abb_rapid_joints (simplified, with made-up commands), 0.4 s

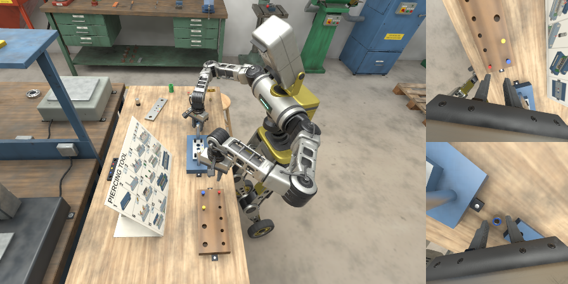R joints 64 58 -75 122 75 -91 27, 360 -219 29, 0 0 -100, 57 -82 0, 37. L joints 101 52 -89 108 99 -97 101, 419 219 176, 0 1 -100, 70 -71 0, 29. Torso joints 417. Base. Camera 631 694 921, -26 -64 -73, -95 32 5
T_ROB_R: MoveAbsJ [64.1,58.2,-75.3,122.0,74.8,-90.5,27.0], v10, fine, tool0;
T_ROB_R: g_MoveTo 37.2;
T_ROB_L: MoveAbsJ [100.8,52.1,-89.4,108.1,98.9,-96.8,101.4], v10, fine, tool0;
T_ROB_L: g_MoveTo 28.6;
Set_torso [417.5];
Set_base [0.0,0.0,0.0];

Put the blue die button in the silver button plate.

T_ROB_R: MoveAbsJ [63.4,58.1,-75.7,121.8,73.8,-89.7,26.9], v20, fine, tool0;
